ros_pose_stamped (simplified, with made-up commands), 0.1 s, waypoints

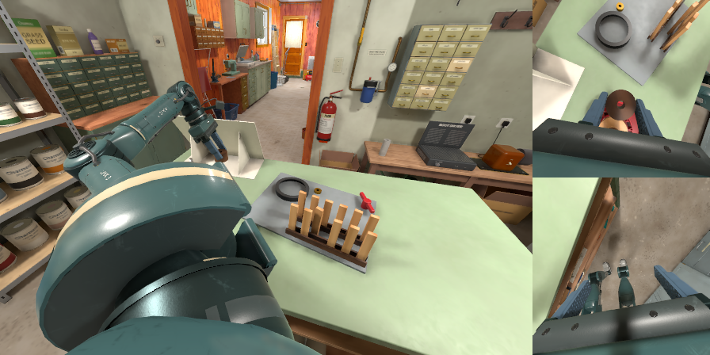R 379 -171 1079, 0 0 -100, 0 -100 0, 110. L 203 685 1071, 38 -23 -90, -51 -86 0, 48. Base. Head 63 35. Camera 70 78 1390, 37 72 -58, 89 -46 0
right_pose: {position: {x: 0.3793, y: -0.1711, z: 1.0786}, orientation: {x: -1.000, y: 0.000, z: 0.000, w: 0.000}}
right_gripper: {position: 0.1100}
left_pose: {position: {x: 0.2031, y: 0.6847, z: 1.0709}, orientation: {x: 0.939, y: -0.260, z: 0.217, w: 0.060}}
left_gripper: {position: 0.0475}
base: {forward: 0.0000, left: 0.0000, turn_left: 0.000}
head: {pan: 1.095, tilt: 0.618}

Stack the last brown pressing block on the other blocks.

right_pose: {position: {x: 0.3793, y: -0.1718, z: 1.0779}, orientation: {x: -1.000, y: 0.000, z: 0.000, w: 0.000}}
left_pose: {position: {x: 0.1556, y: 0.7095, z: 1.0838}, orientation: {x: 0.956, y: -0.191, z: 0.217, w: 0.044}}
left_gripper: {position: 0.0349}
base: {forward: -0.0002, left: 0.0000, turn_left: 0.000}
head: {pan: 1.084, tilt: 0.617}
